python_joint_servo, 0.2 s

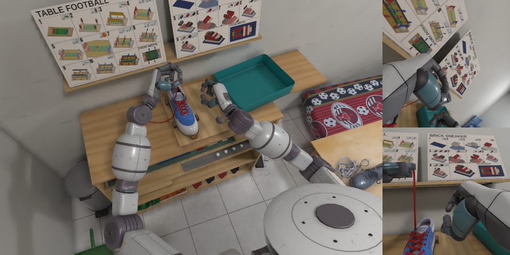R joints 71 29 -38 116 -8 -55 83, 860 -54 960, 71 45 -54, 70 -36 61, 1, tips 24 42 133, 27 74 135, 9 54 93. L joints 82 31 -31 93 102 -29 38, 877 35 1107, -2 -100 3, -98 1 -21, 0, tips 25 -49 134, 29 -65 136, 9 -56 78. Torso joints 316. Base. Camera 176 271 1826, 51 -20 -84, -37 -93 0
right.servo_j([1.232, 0.512, -0.655, 2.016, -0.144, -0.958, 1.457])
right.gripper.move(0.001)
right.move_thumb(0.024, 0.042, 0.133)
right.move_index(0.027, 0.074, 0.135)
right.move_middle(0.009, 0.054, 0.093)
left.servo_j([1.429, 0.547, -0.538, 1.625, 1.779, -0.507, 0.656])
left.gripper.move(0.000)
left.move_thumb(0.025, -0.049, 0.134)
left.move_index(0.029, -0.065, 0.136)
left.move_middle(0.009, -0.056, 0.078)
torso.move(0.316)
base.move(0.000, 0.000, 0.000)

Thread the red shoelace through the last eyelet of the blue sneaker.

right.gripper.move(0.002)
right.move_thumb(0.024, 0.043, 0.133)
left.servo_j([1.434, 0.546, -0.537, 1.631, 1.775, -0.500, 0.673])
left.move_thumb(0.025, -0.059, 0.129)
left.move_index(0.030, -0.056, 0.130)
